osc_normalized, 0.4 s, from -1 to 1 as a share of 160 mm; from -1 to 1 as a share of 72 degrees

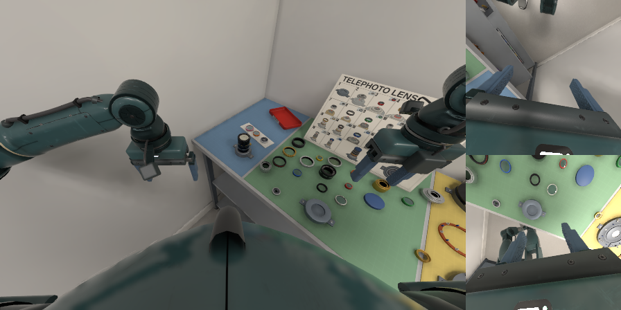R 299 -331 1070, 0 0 -100, -17 -99 0, 68. L 347 152 1025, 1 1 -100, 0 100 1, 110. Base. Head -1 48. Camera 108 -2 1367, 67 -2 -74, -3 -100 0

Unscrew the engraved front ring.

[0.000, 0.000, 0.000, 0.001, 0.000, -0.003, -0.24, 0.000, 0.000, 0.000, 0.000, 0.000, 0.000, -1.00, 0.095, -0.001, 0.041, 0.000, 0.000]
